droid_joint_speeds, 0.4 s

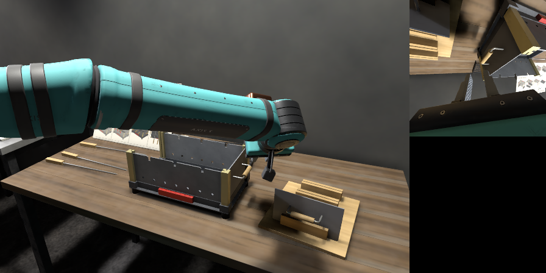R joints 21 3 104 48 61 -86, 747 -115 174, 51 49 -71, -70 71 -1, 26. Base. Camera 117 -478 546, 68 62 -39, 66 -75 -2

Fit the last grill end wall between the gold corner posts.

[0.16, 0.23, -0.27, -0.05, 0.65, -0.59, 0.76, 0.000, 0.000, 0.000]
